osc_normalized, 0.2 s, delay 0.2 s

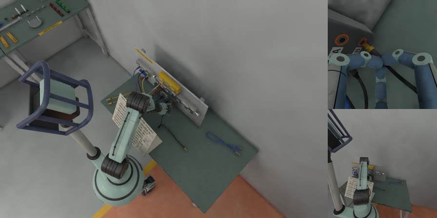R 548 148 817, 58 -12 -81, -82 -12 -57, 1, tips 0 -8 130, 9 2 134, -9 2 134. Base. Camera 66 -338 2278, 28 32 -90, 72 -69 -2

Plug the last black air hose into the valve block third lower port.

[0.047, -0.004, 0.000, 0.000, -0.031, 0.013, 1.00, 0.000, 0.000, 0.000, 0.000, 0.000, 0.000, 0.000, 0.000, 0.000, 0.000, 0.000, 0.000]
